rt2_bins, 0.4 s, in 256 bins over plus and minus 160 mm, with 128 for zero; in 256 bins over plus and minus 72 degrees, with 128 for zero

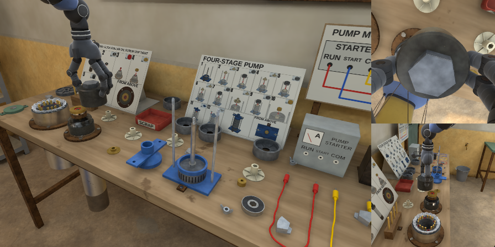R 734 154 179, 1 -1 -100, 49 -87 1, 87, tips 0 -57 177, 15 53 179, -15 52 178. Camera 407 -684 486, 62 63 -48, 72 -69 2

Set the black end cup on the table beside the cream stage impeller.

0 176 109 96 128 127 44 134 128 128 128 128 128 128 128 128 128
